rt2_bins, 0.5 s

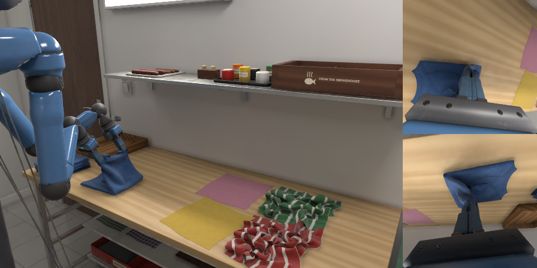R 359 -97 163, 50 -7 -86, 0 100 -9, 7. L 519 -87 163, 29 -29 -91, -2 -95 30, 3. Base. Camera -574 -1257 724, 80 51 -30, 53 -85 -2

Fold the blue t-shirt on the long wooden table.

0 127 152 111 117 135 124 235 127 151 111 117 134 125 252 128 128 128
